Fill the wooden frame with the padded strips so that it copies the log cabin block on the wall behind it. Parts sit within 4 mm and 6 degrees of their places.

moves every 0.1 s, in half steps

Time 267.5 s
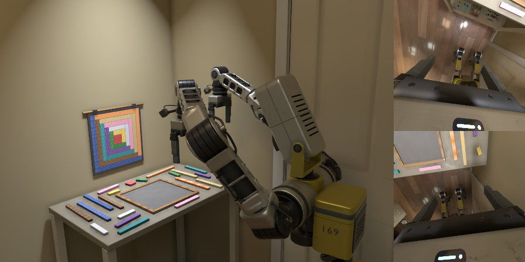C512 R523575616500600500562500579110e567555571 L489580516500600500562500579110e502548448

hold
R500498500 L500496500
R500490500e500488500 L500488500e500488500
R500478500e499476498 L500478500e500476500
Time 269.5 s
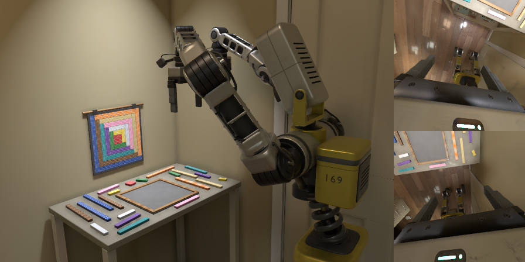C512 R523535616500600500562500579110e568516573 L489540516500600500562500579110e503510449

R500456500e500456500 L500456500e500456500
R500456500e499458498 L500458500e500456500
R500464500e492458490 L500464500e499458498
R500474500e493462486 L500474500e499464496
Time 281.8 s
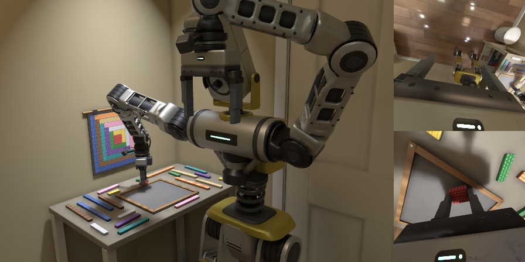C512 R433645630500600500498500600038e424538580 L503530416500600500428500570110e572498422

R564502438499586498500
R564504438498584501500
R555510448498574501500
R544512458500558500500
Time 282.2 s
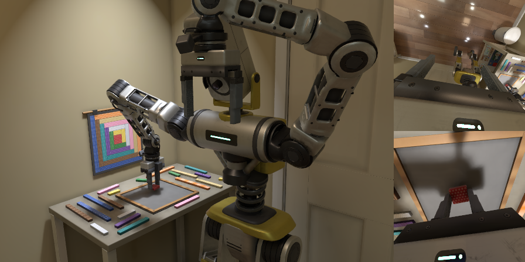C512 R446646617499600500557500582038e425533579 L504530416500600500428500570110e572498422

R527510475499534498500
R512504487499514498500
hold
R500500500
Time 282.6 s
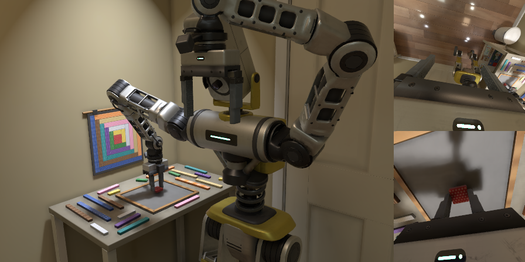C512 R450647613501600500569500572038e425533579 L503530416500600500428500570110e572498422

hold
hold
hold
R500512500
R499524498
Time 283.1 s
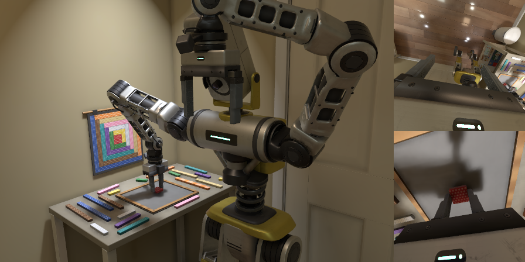C512 R450648613501600500569500572038e425534580 L503530416500600500428500570110e572498422

R499522498
R497514499
R500506500501500502500
R500502500501500502510
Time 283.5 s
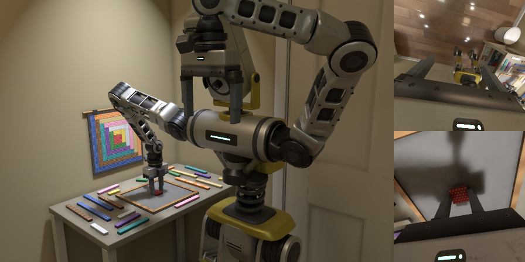C512 R450651613500600500569500572038e425536582 L503530416500600500428500570110e572498422

R500502500500500500506
hold
hold
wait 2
R500480500
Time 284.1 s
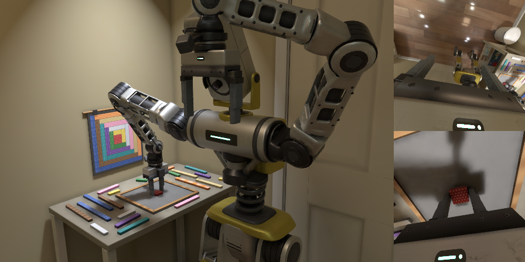C512 R450652613500600500569500572044e425536582 L503530416500600500428500570110e572498422

R505462502500500500485
R526468514500496500500
R555482527500492500500
R582492544501488497500
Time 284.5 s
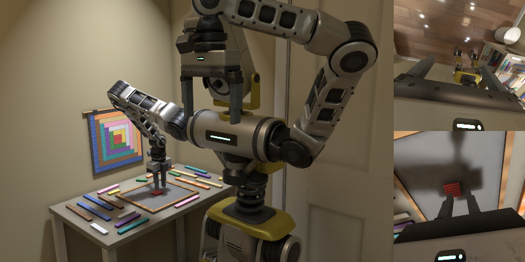C512 R455645616500600500567500574029e425535581 L503530416500600500428500570110e572498422

R603494554503484497500
R611496559503484497500
R613500558504484499500
R613502558506484498500
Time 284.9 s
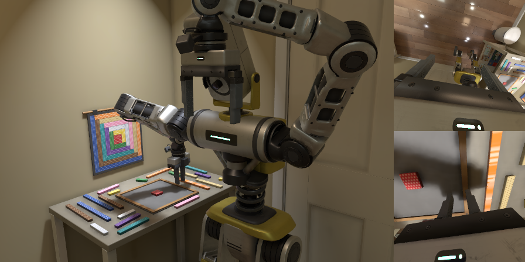C512 R476644627502600502559497581029e429550591 L503530416500600500428500570110e572498422

R613502558505482496500
R614502560505482496500
R611502559506484498500
R611506559506484498500
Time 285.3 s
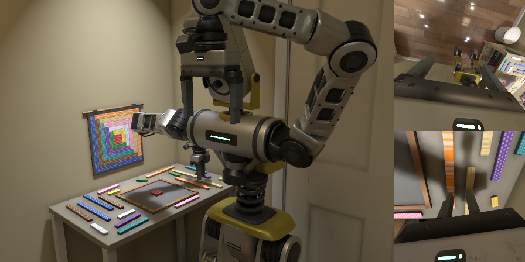C512 R503645641503600506546493588029e442569602 L503530416500600500428500570110e572498422

R611508557506484498500
R597512549504486499500
R579512541504490499500
R548510525
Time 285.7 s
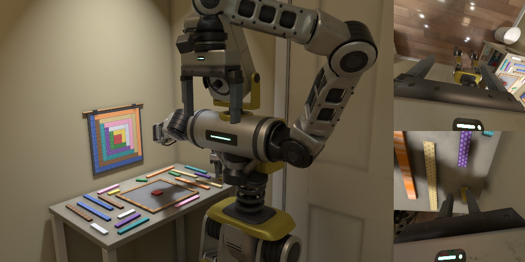C512 R522647651503600508537491592029e462581609 L504530416500600500428500570110e572498422

R521506511502498499500
hold
hold
hold
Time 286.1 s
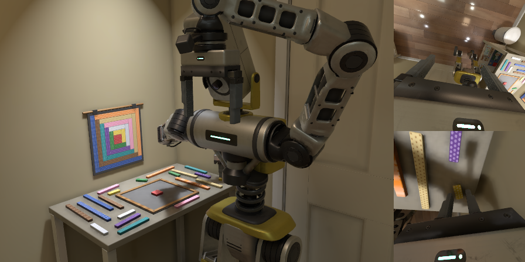C512 R527648654503599510536490593029e465583610 L503530416500600500428500570110e572498422

R499514498
R501526497500498500500
R502524499
R500512500
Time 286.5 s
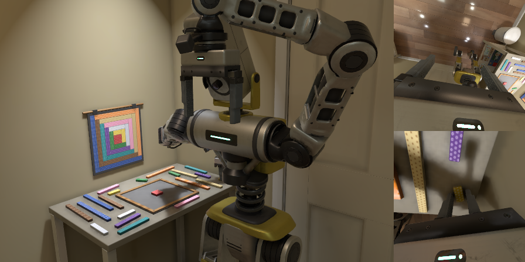C512 R527652654503599510535490593029e466584610 L503530416500600500428500570110e572498422

R500504500
R500502500
R500502500500500500470
R500500500
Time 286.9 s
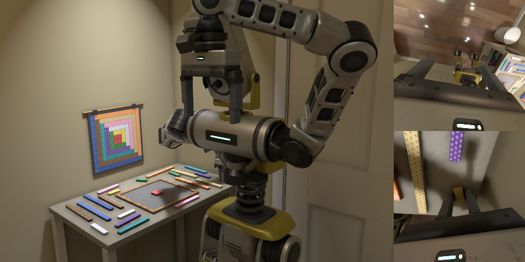C512 R527653654503599510535490593019e466584609 L503530416500600500428500570110e572498422

hold
hold
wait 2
R500478500
R495460498500498500500
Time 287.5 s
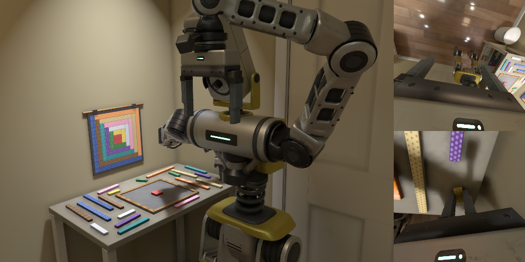C512 R527652654503599510535490593018e466584610 L503530416500600500428500570110e572498422

R471464490498488501500
R442480477494478502500
R408490464488464502500
R385492455485454501500
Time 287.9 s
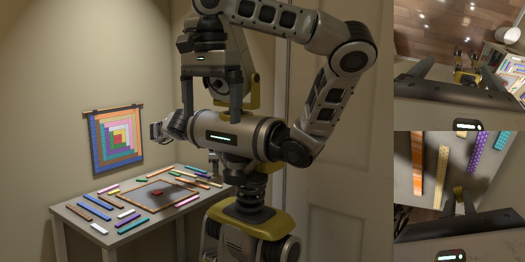C512 R515645649501600506519494598018e455578607 L504530416500600500428500570110e572498422

R375492450485452501500
R374494448485452499500
R375498450485450499500
R377500450484450497500
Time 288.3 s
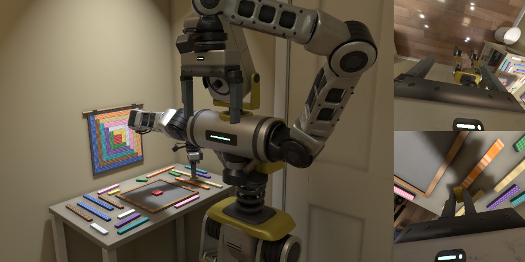C512 R492644639501600497487503599018e436562598 L503530416500600500428500570110e572498422

R378498451486452497500
R378498451485452495500
R379500451487450494500
R383504454489452493500
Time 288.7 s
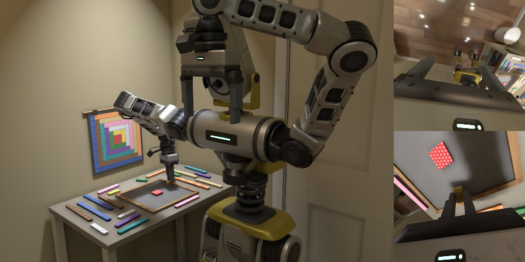C512 R462644627508599487448515584018e427543587 L503530416500600500428500570110e572498422

R396508460491458493500
R416510469492466495500
R450508480494480496500
R478504491
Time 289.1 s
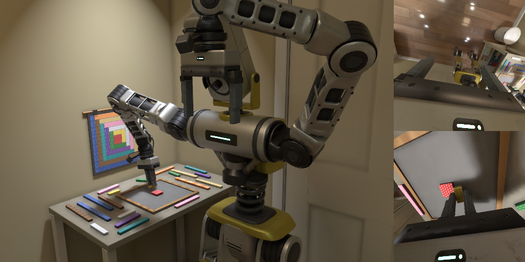C512 R444645620516598485430522568018e424538581 L503530416500600500428500570110e572498422

hold
hold
hold
hold
R502512499
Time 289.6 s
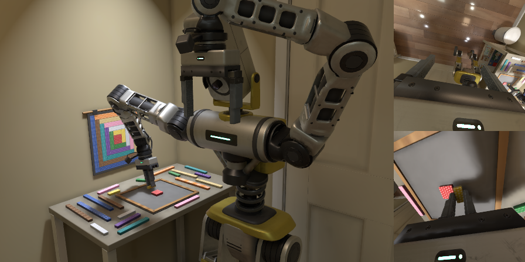C512 R443646620516597484430523568018e424538581 L503530416500600500428500570110e572498422

R503522497
R505522496
R504514494
R504506494
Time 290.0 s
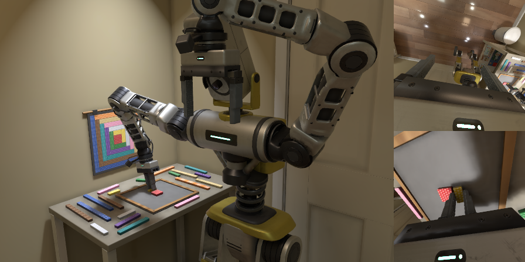C512 R444650619516597484430523568018e425540583 L503530416500600500428500570110e572498422

R503502497500498500510
R502502499500498500506
R500500500
hold
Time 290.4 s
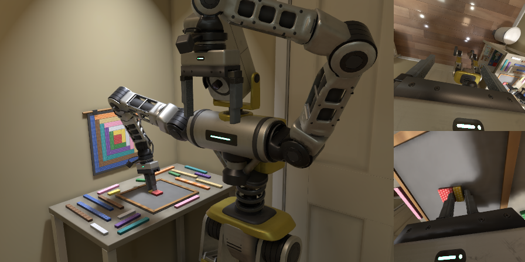C512 R444650619516597485429523567024e425540583 L503530416500600500428500570110e572498422

hold
hold
R500482500
R496466500501500502505
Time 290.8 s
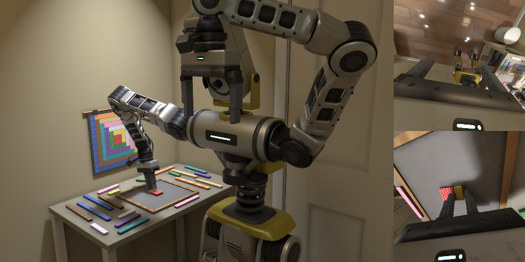C512 R444647619516597484429523567024e425540582 L503530416500600500428500570110e572498422

R471468502503500503500e499474485
R442482504507500506500
R407494507508500510500
R383500511511498513500
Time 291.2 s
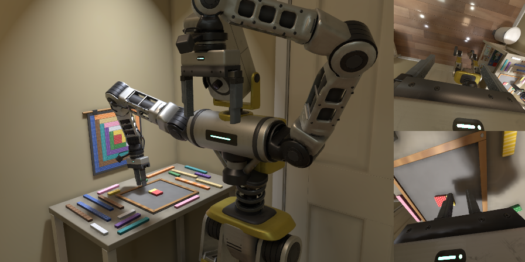C512 R432644620512599488428517568029e424535579 L504530416500600500428500570110e572498422

R372506511513498512500
R375510508513498512500
R391514506511500513500
R413518507509500512500
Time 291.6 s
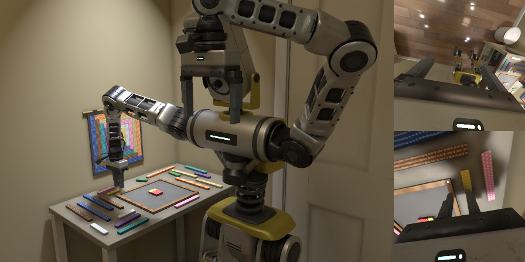C512 R406646621503600498427504568029e421539576 L503530416500600500428500570110e572498422

R448514504
R477508502
hold
hold
R500500500
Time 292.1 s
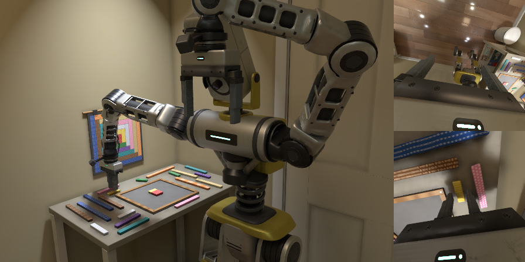C512 R399648622500600500427500568029e420542576 L503530416500600500428500570110e572498422

hold
R500502500
R502512499
R504522500
R503520501
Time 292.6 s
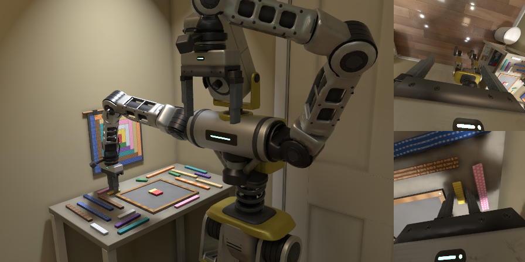C512 R399651622500600499427500568029e421543577 L503530416500600500428500570110e572498422

R500512500
R500504500
hold
R500500500503500501470
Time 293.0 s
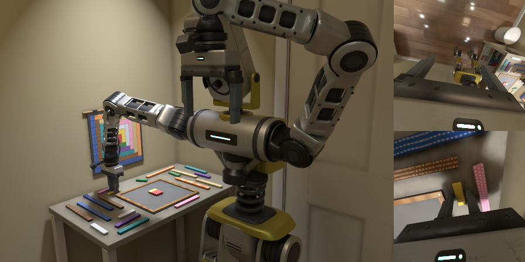C512 R399652622500600500427500568029e421544578 L503530416500600500428500570110e572498422

hold
R500500500500500500500
hold
hold
hold
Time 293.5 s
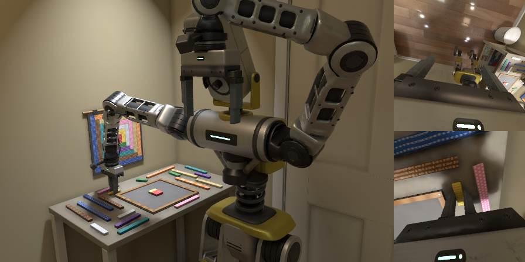C512 R399652622500600500427500568018e421544578 L503530416500600500428500570110e572498422

R500478500
R502460499500504500500
R521464499497518499500
R547478500494538496500e506478498
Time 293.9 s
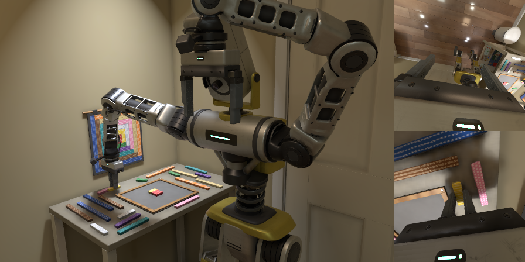C512 R401646622500600500431500572018e420540575 L503530416500600500428500570110e572498422

R573488501492558495500
R591492498489572493500
R597494498487578494500
R597496498486580497500
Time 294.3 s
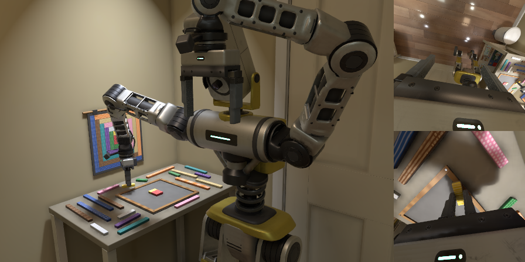C512 R416644622502600493467508594018e422537576 L503530416500600500428500570110e572498422

R597498498487580499500
R597500498487578500500
R594502500486578503500
R592504500487578505500
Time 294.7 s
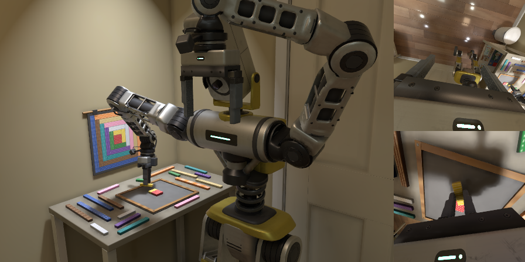C512 R440644621493598482533519592018e424540582 L503530416500600500428500570110e572498422

R579508501489568504500
R565510502493552505500
R539508503497530503500
R517504500498512501500
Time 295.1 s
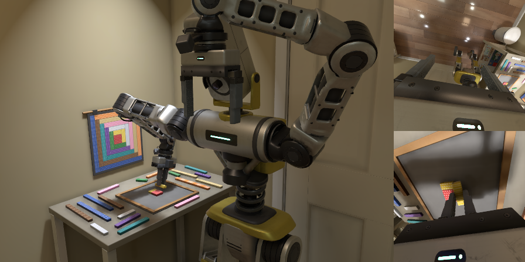C512 R454645622482597482566526571018e427547589 L504530416500600500428500570110e572498422

R504502499
hold
R500500500500500500500
hold
R500502500
R500514500
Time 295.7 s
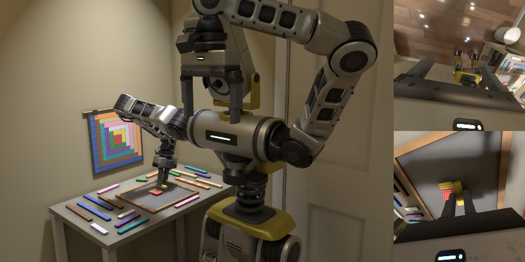C512 R454646622482597481567526570018e428548589 L503530416500600500428500570110e572498422

R497524499
R495522498
R496514495
R496506495
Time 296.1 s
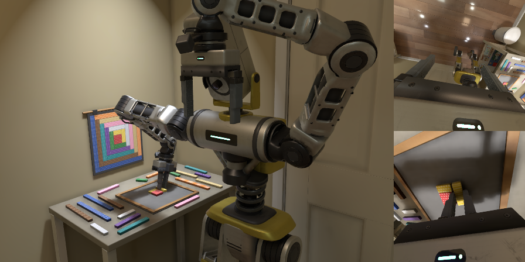C512 R454650621482597481567526570018e428550590 L503530416500600500428500570110e572498422

R497502497500500500510
R497500499500500500506
hold
hold
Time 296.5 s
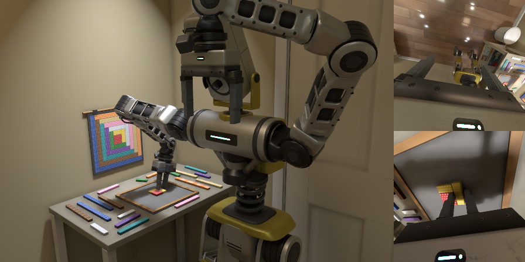C512 R453650621482597481567526570024e428549590 L503530416500600500428500570110e572498422

hold
hold
R500482500
R497466503500498500505
R483468523503490497500
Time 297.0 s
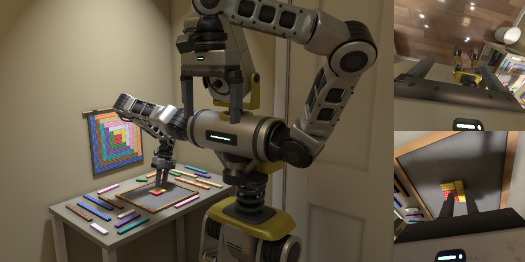C512 R453646621482597481566526571029e427547588 L504530416500600500428500570110e572498422

R467480549508480493500
R446492578514470491500
R429500597516464490500
R422506606517460489500
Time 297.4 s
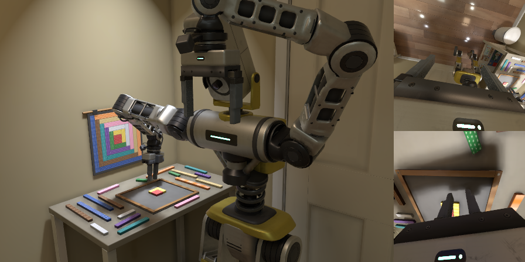C512 R440644639493599488548514586029e427548588 L503530416500600500428500570110e572498422

R423510603520460491500
R431516591519466493500
R444518574515472494500
R465514545510484498500
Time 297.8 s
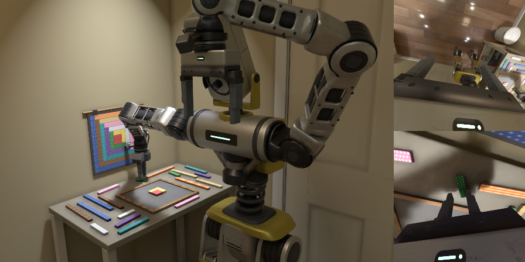C512 R426647657500600499527501596029e431557594 L503530416500600500428500570110e572498422

R486508520504494500500
R498504505
hold
hold
hold
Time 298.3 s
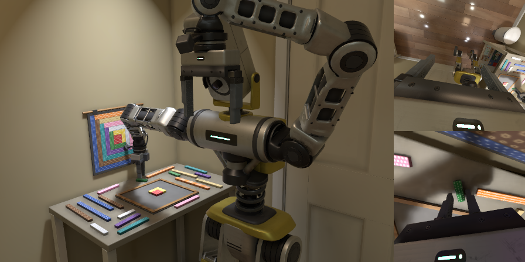C512 R425648658500600500526500597029e432559595 L503530416500600500428500570110e572498422

R502514499500504500500
R504524499500506500500
R504522499
R500512500
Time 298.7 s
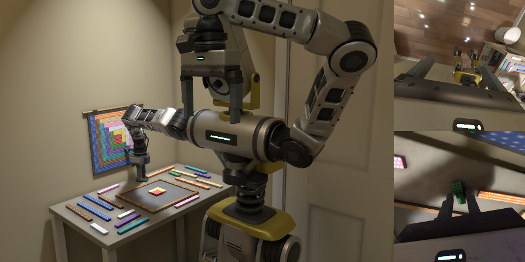C512 R426652658500600500528500596029e433560596 L503530416500600500428500570110e572498422

hold
hold
R500500500500500500470
hold
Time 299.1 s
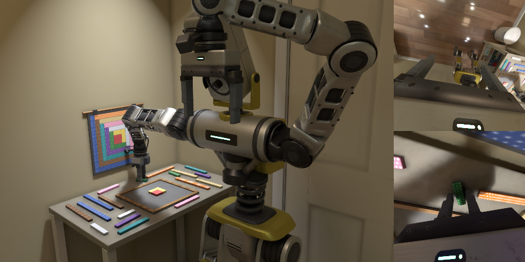C512 R426652658500600500528500596029e433561596 L503530416500600500428500570110e572498422

hold
hold
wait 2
R500480500
R503460497500504500500
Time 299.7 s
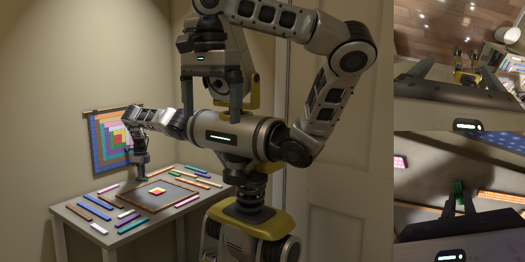C512 R426649658500600500528500596018e433560596 L503530416500600500428500570110e572498422

R511464483498520501500
R523480464494540502500
R533488445493562505500
R541490432491578505500
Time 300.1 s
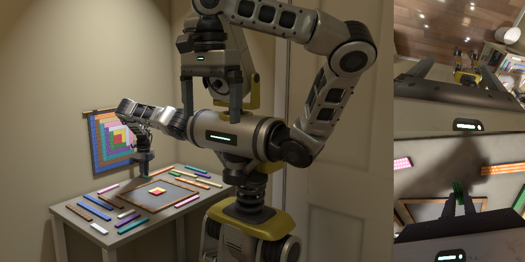C512 R431645649497600497560504580018e428553591 L503530416500600500428500570110e572498422

R546492423490586508500e487452475
R547496425491586510500e490460478
R547498425493586509500e492464479
R548500427495586508500e492468479
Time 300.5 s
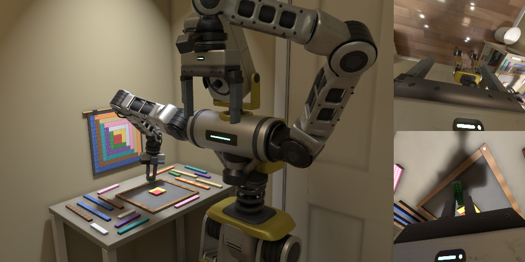C512 R440644635488599497593512534018e426543585 L504530416500600500428500570110e572498422

R548500427497586510500
R548500429500586511500
R546502430500586513500
R547504431502584510500
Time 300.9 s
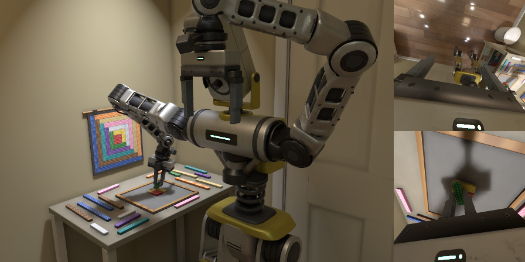C512 R452644618480598508590522463018e425538582 L503530416500600500428500570110e572498422

R544508441503574508500
R536510453504558505500
R521508471503534503500
R508504488501514502500
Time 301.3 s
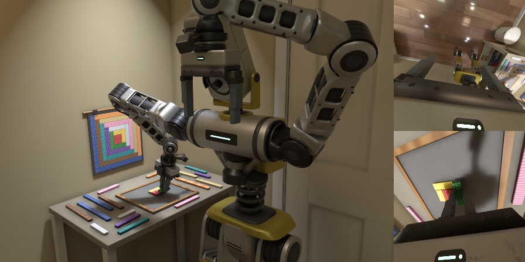C512 R458646609481597518570526434018e425537582 L503530416500600500428500570110e572498422

hold
R500502500
hold
hold
R500512500
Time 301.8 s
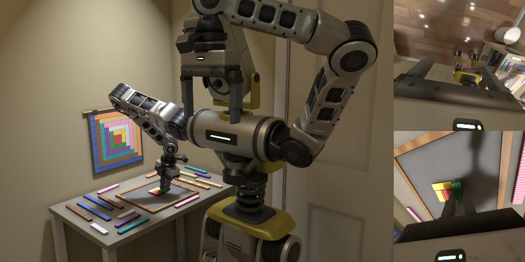C512 R458646609481597518570526433018e426537583 L503530416500600500428500570110e572498422

R498524501
R497522503
R494512507
R495506504
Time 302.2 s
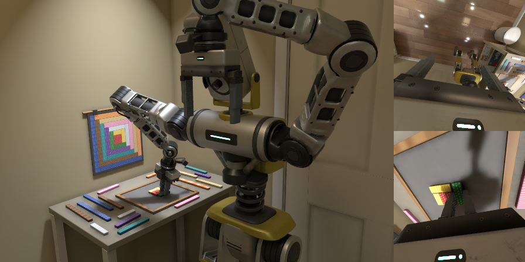C512 R458650609481597518570526433018e426540585 L503530416500600500428500570110e572498422

R498504501500500500510
R498502501500500500506
hold
hold
